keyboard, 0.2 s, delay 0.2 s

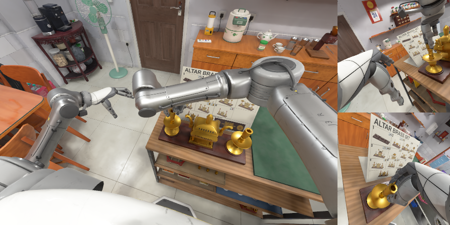R 21 474 387, 1 100 0, 93 0 38, 30, tips 14 25 134, 26 71 136, 7 71 135, -11 47 60. L -217 476 427, 44 89 12, -55 38 -75, 104, tips 9 10 133, 25 -112 135, 6 -113 135, -11 -113 131. Base. Camera 653, 0 78 63, 100 0 0

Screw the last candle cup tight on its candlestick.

R> a1 q8 thumb 0 1 0 ring 0 0 3
